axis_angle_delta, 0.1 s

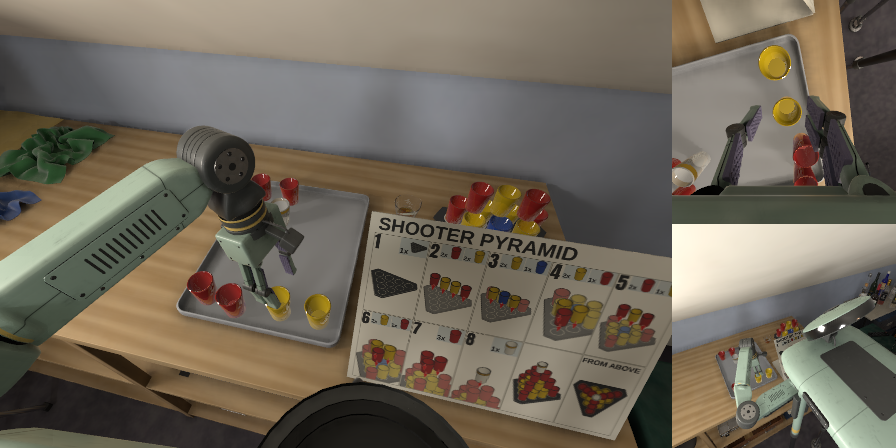R 494 174 119, -4 -19 -98, -97 26 -1, 57. Base. Head 12 48. Camera 233 16 585, 66 14 -74, 21 -98 0

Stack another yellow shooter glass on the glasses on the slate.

position: -0.4 0.8 -0.3; rotation: 0.81 0.20 -0.55 1.1
base: 0.0 0.0 0.0
